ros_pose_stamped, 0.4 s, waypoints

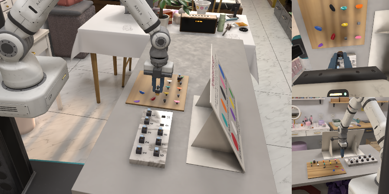R 583 70 104, 0 1 -100, 99 -12 0, 18. Base. Camera 606 -848 699, -6 82 -57, 100 9 1
pose: {position: {x: 0.5830, y: 0.0695, z: 0.1038}, orientation: {x: -0.749, y: -0.663, z: -0.004, w: 0.004}}
gripper: {position: 0.0180}
base: {forward: 0.0000, left: 0.0000, turn_left: 0.000}

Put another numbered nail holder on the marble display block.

pose: {position: {x: 0.6123, y: -0.0078, z: 0.0774}, orientation: {x: -0.739, y: -0.673, z: -0.003, w: -0.001}}
gripper: {position: 0.0131}
base: {forward: -0.0001, left: 0.0000, turn_left: 0.000}
